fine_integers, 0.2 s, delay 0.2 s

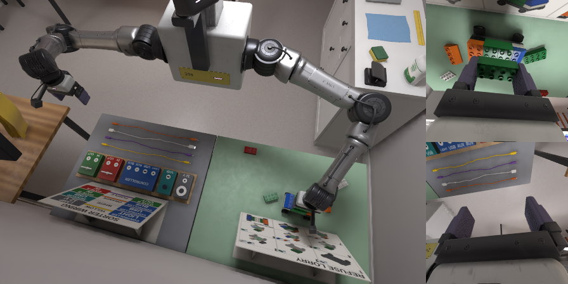R 316 -450 435, 0 0 -100, 0 -100 0, 94. L 457 489 127, 0 0 -100, -9 -100 0, 62. Camera 689 230 1110, -40 -16 -90, -23 97 -7
31562,-44973,43547,31395,14,2,9400,45689,48939,12750,-31358,1396,29,6237

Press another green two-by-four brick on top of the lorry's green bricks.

31552,-44939,43533,31402,5,4,9400,45708,48850,12126,-31361,1248,13,5238
